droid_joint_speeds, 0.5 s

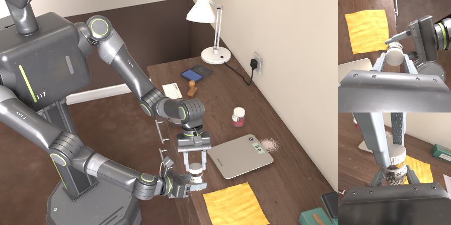R joints 54 -15 29 60 -49 80, 674 187 91, 27 86 -44, 94 -14 31, 54. L joints 42 11 82 23 -105 154, 656 196 150, 26 -20 -94, -63 -77 -1, 46. Torso joints 747. Camera 1159 -299 1038, -58 46 -67, 67 74 -7

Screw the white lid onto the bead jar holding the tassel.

[0.00, 0.00, 0.00, 0.00, 0.00, 0.00, 0.59, -0.01, -0.03, -0.07, -0.04, 0.06, -0.03, 0.67, 0.000]
